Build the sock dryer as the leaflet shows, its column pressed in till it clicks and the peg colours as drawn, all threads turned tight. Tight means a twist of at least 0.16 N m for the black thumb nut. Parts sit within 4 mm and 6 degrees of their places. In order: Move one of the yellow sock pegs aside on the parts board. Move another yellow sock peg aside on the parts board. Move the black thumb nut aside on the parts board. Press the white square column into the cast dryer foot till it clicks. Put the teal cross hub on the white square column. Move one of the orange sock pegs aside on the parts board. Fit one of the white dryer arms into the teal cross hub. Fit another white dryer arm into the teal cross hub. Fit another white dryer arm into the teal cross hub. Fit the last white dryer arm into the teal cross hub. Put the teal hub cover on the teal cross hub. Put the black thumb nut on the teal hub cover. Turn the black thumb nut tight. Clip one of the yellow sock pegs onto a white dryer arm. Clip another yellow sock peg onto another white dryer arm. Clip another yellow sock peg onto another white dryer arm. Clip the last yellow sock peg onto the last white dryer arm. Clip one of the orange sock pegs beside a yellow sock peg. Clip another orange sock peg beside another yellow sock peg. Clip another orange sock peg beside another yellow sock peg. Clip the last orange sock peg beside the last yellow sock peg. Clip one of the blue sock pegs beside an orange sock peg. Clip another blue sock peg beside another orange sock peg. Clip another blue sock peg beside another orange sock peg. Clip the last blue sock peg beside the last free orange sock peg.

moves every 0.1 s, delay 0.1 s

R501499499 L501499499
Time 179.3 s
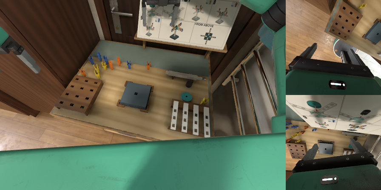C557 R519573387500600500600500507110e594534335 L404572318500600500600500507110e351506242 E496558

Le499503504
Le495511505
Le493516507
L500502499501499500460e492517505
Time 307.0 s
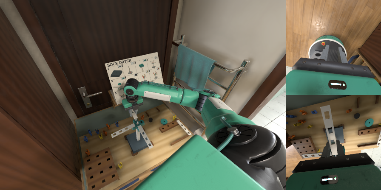C541 R487653377500600501588499547021e577604356 L429741158500600500436500577030e498626139 E462542

R500508498
R500511499
R500512498
R500510498
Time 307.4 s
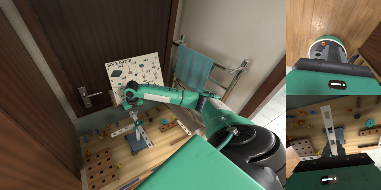C541 R487657377500600501588499547021e577605355 L429741158500600500436500577030e498626139 E462542

hold
R500501498
hold
hold
R500499499500500500512
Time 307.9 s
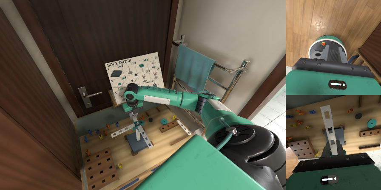C541 R487660377500600501588499547021e577606354 L429741158500600500436500577030e498626139 E462542

hold
hold
hold
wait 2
R500493498
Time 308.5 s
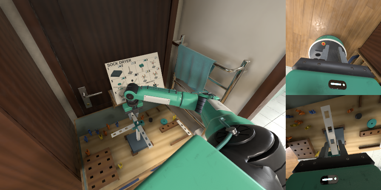C541 R487660377500600501588499547033e577606355 L429741158500600500436500577030e498626139 E462542

R501487498
R505481500
R511481501
R523493504
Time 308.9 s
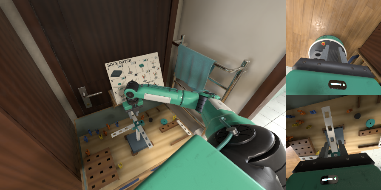C541 R488655377500600501588499547033e578605355 L429741158500600500436500577030e498626139 E462542

R537509507
R549520509
R557525511
R559528512
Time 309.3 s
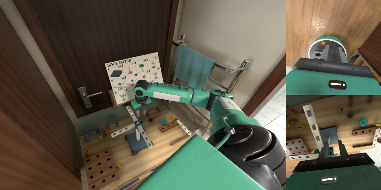C541 R499656380500600501588499547033e590600352 L429741158500600500436500577030e498626139 E462542

R558528512
R558527512
R559527512
R559527512
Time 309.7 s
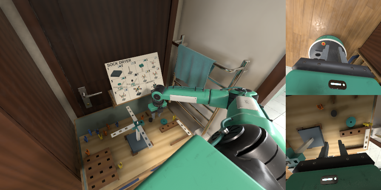C541 R527670386500600501588499547033e607592345 L429741158500600500436500577030e497626139 E462542

R558527511
R559527512
R558526512
R554525511500501500500
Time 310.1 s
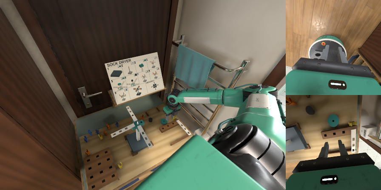C541 R549680391500600501588499547033e616583340 L429741158500600500436500577030e497626139 E462542

R549523509e505494497
R536516506e502495500
R522508505
R509503502500500499500
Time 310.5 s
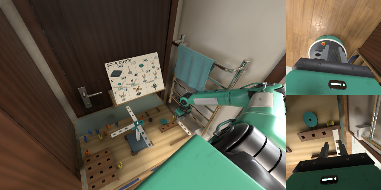C541 R572691396500600500589500546033e618580339 L429741158500600500436500577030e497626139 E462542

R502501499
hold
hold
hold
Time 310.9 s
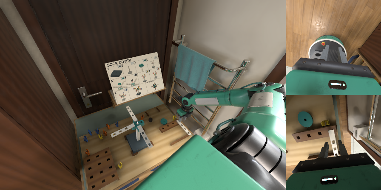C541 R576693397501600500589499546033e618580339 L429741158500600500436500577030e497626139 E462542

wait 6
R499501499
R498505498500499500500
R498510498500499501500
R499516498500499501500
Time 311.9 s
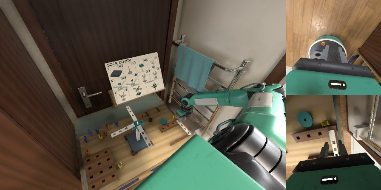C541 R575694397501600500588499547033e618581339 L429741158500600500436500577030e497626139 E462542

R500524498
R499529498
R499519499
R499506500
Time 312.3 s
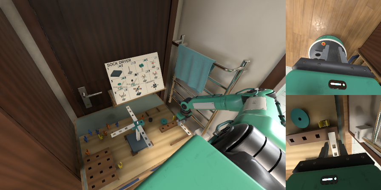C541 R575704396499600500588501548033e615589339 L429741158500600500436500577030e497626139 E462542

R500499500
R500498499500500500477
R500499499
hold
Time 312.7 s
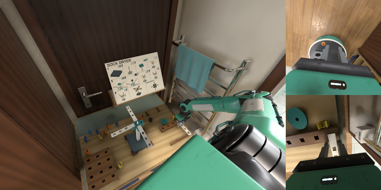C541 R575706396500600500588501548025e615590339 L429741158500600500436500577030e497626139 E462542

hold
hold
hold
R500493499
R499485499
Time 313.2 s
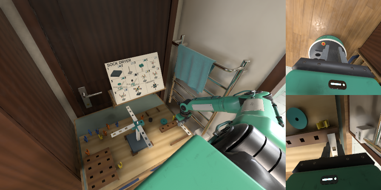C541 R575705396499600500588501548021e615590339 L429741158500600500436500577030e497626139 E462542

R496474499500497500500
R489468497500494500500
R476466494500486500500
R464468491500478500500
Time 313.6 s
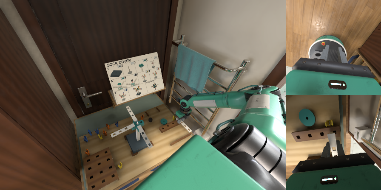C541 R572695396500600500585500553021e617584339 L429741158500600500436500577030e497626139 E462542

R452468488500471500500
R447466488500468500500
R444465487500466500500
R443465486500465500500
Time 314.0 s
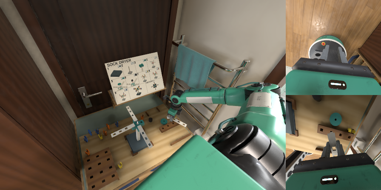C541 R555683391500600500559500581021e616582341 L429741158500600500436500577030e497626139 E462542

R443465486500465500500
R443465486500466501500
R443465487500466501500
R444465487500466500500
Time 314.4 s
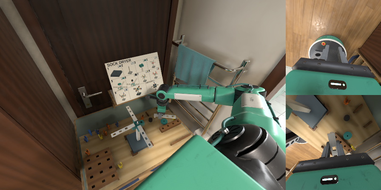C541 R528666385500600500505500600021e609587345 L429741158500600500436500577030e497626139 E462542

R447466487501467500500
R453470488501471500500
R465478490500479500500
R478486493500487500500
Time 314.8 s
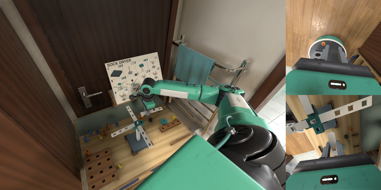C541 R508654381500600500464500593021e596594352 L429741158500600500436500577030e498626139 E462542

R491493496500494500500
R497497498
hold
hold
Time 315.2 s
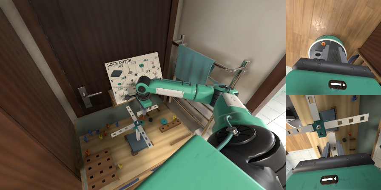C541 R502651379500600500453500588021e591595354 L429741158500600500436500577030e498626139 E462542

hold
hold
R501499498
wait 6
R502499495
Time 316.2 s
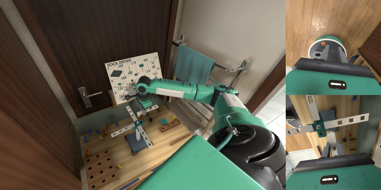C541 R503651379500600500453500588021e591595354 L429741158500600500436500577030e498626139 E462542

R504499490
R507499484
R509500480
R509501482500499499500
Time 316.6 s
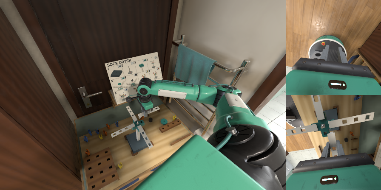C541 R505651375500600500453500588021e593595353 L429741158500600500436500577030e498626139 E462542

R507502487e506496498
R503502493e503496500
R500502497
hold
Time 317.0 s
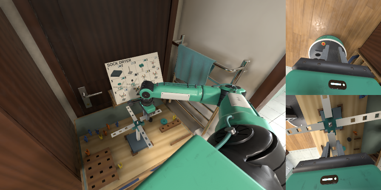C541 R507652371501600500452501588021e596593352 L429741158500600500436500577030e498626139 E462542

hold
hold
R500499499500501500500
R500501499
R500502499
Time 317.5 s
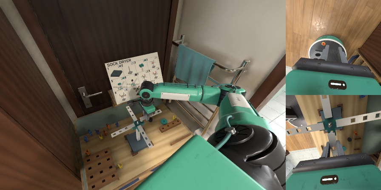C541 R507653371501600500453501588021e596593352 L429741158500600500436500577030e498626139 E462542

R500504498
R500508498
R500512499
R500512499
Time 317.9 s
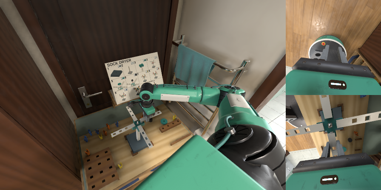C541 R507656371501600499453501588021e596594352 L429741158500600500436500577030e498626139 E462542

R499510499
R499505498
hold
hold
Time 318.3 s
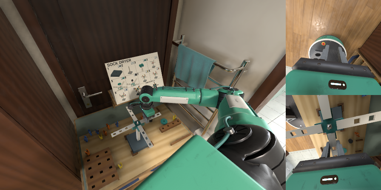C541 R507659371501600500453501588021e596595351 L429741158500600500436500577030e498626139 E462542

R500499499500500500512
hold
hold
hold
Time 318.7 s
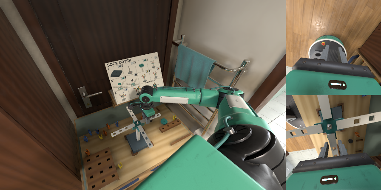C541 R507659371501600499453501588033e596595351 L429741158500600500436500577030e498626139 E462542

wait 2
R500493499
R500485499500500500539
R503477502500502500500
R508474507500505500500
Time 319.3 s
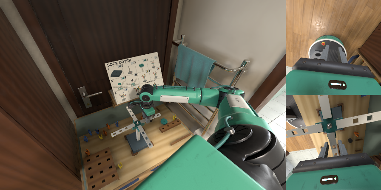C541 R507657371501600499453501588043e596594351 L429741158500600500436500577030e498626139 E462542

R520476518500512500500
R532481528500518500500
R541485536500523500500
R544488539500527500500
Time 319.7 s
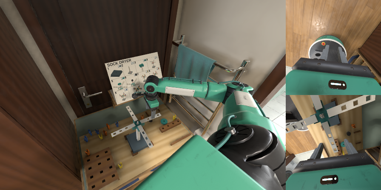C541 R515647378501600499468501595072e602587350 L429741158500600500436500577030e498626139 E462542

R540502537501529500500
R532520530501528500500
R525540523500528499500
R519554517500528499500
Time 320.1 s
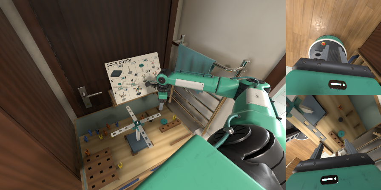C541 R532649394500600500509500600072e609581347 L429741158500600500436500577030e497626139 E462542

R516562514501528500500
R516563513501527500500e491521499
R515559512501526500500
R513553511501524500500
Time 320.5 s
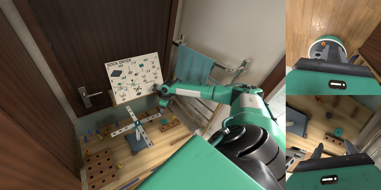C541 R540674402500600499548500588072e607589346 L429741158500600500436500577030e497626138 E462542

R509540507500517500500
R505524504501510500500
R502510501501505500500
R500503499
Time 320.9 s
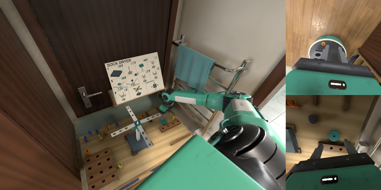C541 R544692406500600500570500572072e602598345 L429741158500600500436500577030e497626138 E462542

hold
hold
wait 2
R500498499
R499498499
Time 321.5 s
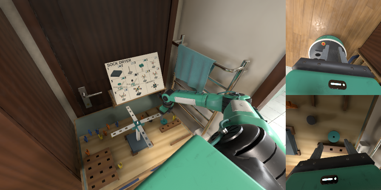C541 R544693406500600500571500571072e602599345 L429741158500600500436500577030e497626139 E462542

R499498499
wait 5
R501503499
R501509499
R501516499
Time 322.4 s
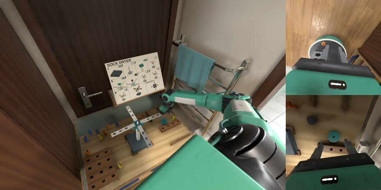C541 R545693406500600500571500571072e602599345 L429741158500600500436500577030e497626139 E462542

R501522499
R501531499
R500536498
R499525498
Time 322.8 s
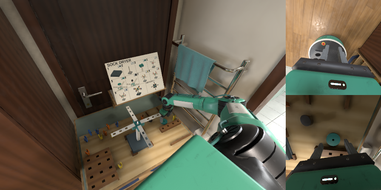C541 R545703406500600500571500571072e598604345 L429741158500600500436500577030e497626139 E462542

R499508499
hold
R500498499501500500472
hold
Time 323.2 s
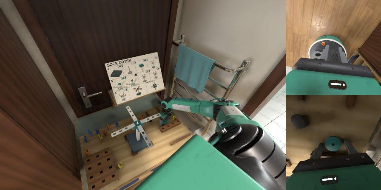C541 R545710406500600500571500571072e595608344 L429741158500600500436500577030e497626139 E462542

R500499499
hold
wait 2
R500493499
R499485499
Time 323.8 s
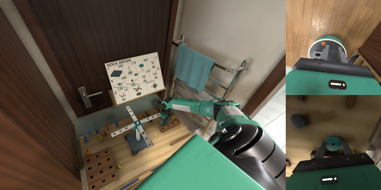C541 R545710406500600501571500571055e596608344 L429741158500600500436500577030e497626139 E462542

R499473498500502500500
R497465497500503500500
R493458494499507500500
R488454491499512500500
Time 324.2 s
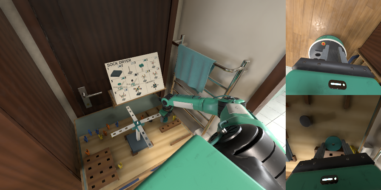C541 R544700406500600501572499569055e600603344 L429741158500600500436500577030e497626138 E462542

R484448489500516500500e512476504
R481442486500519500500
R481439485499520500500
R480440485499520500500
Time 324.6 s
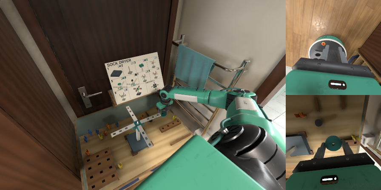C541 R538678401500600501586499551055e605593346 L429741158500600500436500577030e497626138 E462542

R478441485499520500500
R476446483499520500500
R470458478499520500500
R462471473499521500500
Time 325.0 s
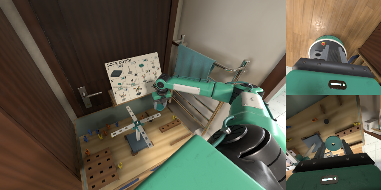C541 R530656396500600501596499527055e607587347 L429741158500600500436500577030e497626139 E462542

R454487468499521500500
R450497465499520500500
R451501465500518500500e466525510
R456501467500516500500e467522508
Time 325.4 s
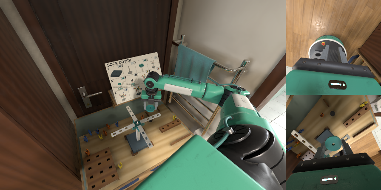C541 R514647384500600500600500497055e597594351 L429741158500600500436500577030e497626139 E462542

R467500476500512500500
R480500484500507500500
R492500492500504501500
R498499497
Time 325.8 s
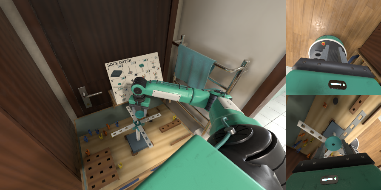C541 R497648372501600500597499475055e586602353 L429741158500600500436500577030e498626139 E462542

hold
hold
hold
hold
hold
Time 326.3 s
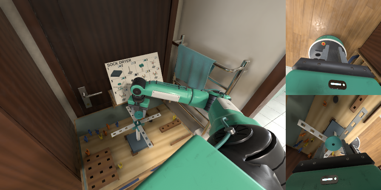C541 R496648372500600500596500474055e586602353 L429741158500600500436500577030e498626139 E462542

hold
hold
R501500498
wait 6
R498499493
R497499486501499499500
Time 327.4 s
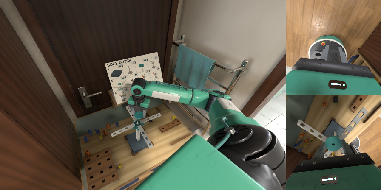C541 R496648372500600500596500474055e586602353 L429741158500600500436500577030e498626139 E462542

R496500481
R495501480
R496503486
R498503494501500500500
